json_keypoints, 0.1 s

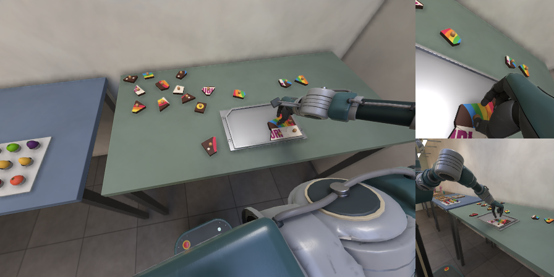R 389 -459 58, 2 0 -100, 88 -48 2, 13, tips 15 27 124, 15 66 126, 7 44 66, -10 41 59, -22 40 53. Base. Head -22 58. Camera 114 -31 571, 49 -19 -85, -38 -93 0
{"arm": {"points": [386.3, -459.4, 177.7, 374.4, -451.3, 57.4, 403.1, -467.0, 58.0], "thumb": [15.3, 27.2, 124.5], "index": [15.3, 65.8, 125.8], "middle": [6.7, 44.1, 66.5], "ring": [-9.7, 40.9, 59.1], "little": [-21.9, 40.4, 53.4]}, "base": [0.0, 0.0, 0.000], "head": [-0.385, 1.016]}

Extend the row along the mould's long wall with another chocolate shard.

{"arm": {"points": [428.2, -434.5, 185.4, 415.5, -426.8, 65.2, 444.8, -443.3, 65.7], "thumb": [15.4, 26.8, 124.4], "index": [14.9, 67.4, 125.8], "middle": [6.7, 43.1, 72.3], "ring": [-9.8, 40.8, 61.3], "little": [-20.9, 38.4, 56.4]}}
